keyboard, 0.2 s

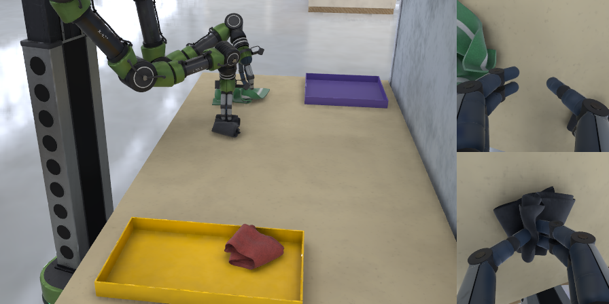R -5 719 1816, -2 95 -31, -7 -31 -95, 4, tips 0 -11 143, 12 10 145, -12 10 145. L 84 654 2009, 20 98 1, 25 -4 -97, 37, tips 0 27 146, 12 -26 146, -12 -27 146. Base. Camera 1571, 0 43 90, 100 0 0

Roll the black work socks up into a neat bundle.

R> z41 thumb 0 -10 1 index 0 10 1 middle 0 10 1 L> x1
